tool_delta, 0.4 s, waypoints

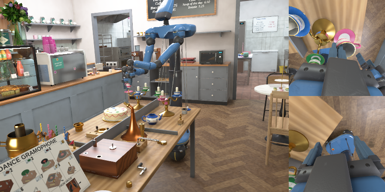R -239 537 2713, 0 100 1, -38 -1 93, 94. L -171 442 2489, -7 99 7, -74 -10 67, 6. Base. Camera 709, -1 23 97, 100 5 0

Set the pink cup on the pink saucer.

R500500500 L493517507500500502498 B500500500
